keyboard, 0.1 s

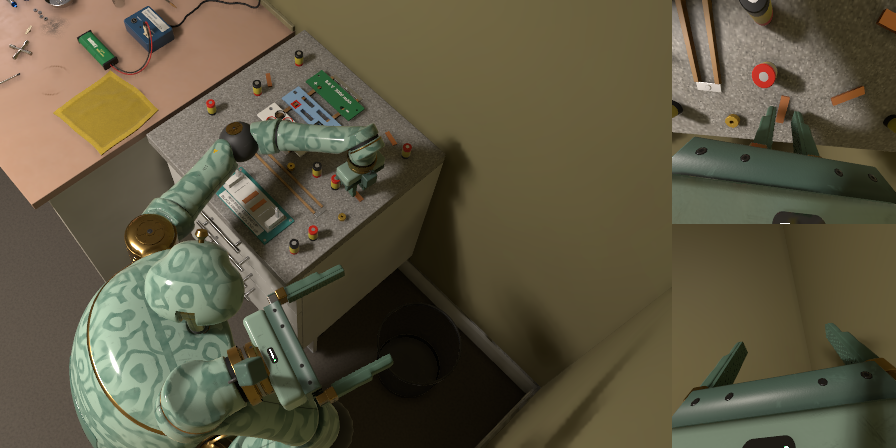R 55 763 262, 89 -10 45, 46 2 -89, 110. L 112 1476 843, 0 100 1, 80 -1 59, 23. Base. Camera 1508, 4 89 45, 100 -4 0

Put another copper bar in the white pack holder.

L> f5 x2
